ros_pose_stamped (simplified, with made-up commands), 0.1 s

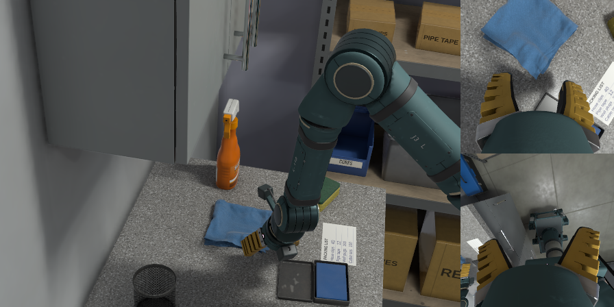R 459 75 248, 0 0 -100, 0 -100 0, 87. L 161 591 46, 40 31 -86, 60 -80 -1, 67. Camera -905 384 1058, 78 22 -59, 31 -95 5
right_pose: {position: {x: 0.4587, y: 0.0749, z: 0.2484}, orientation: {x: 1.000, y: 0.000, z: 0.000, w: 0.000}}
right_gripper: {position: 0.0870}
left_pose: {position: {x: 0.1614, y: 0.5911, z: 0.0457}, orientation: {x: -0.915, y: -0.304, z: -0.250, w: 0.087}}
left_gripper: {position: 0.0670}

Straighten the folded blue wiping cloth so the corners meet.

right_pose: {position: {x: 0.4587, y: 0.0749, z: 0.2483}, orientation: {x: 1.000, y: 0.000, z: 0.000, w: 0.000}}
left_pose: {position: {x: 0.1686, y: 0.5980, z: 0.0492}, orientation: {x: -0.941, y: -0.280, z: -0.183, w: 0.061}}
left_gripper: {position: 0.0656}
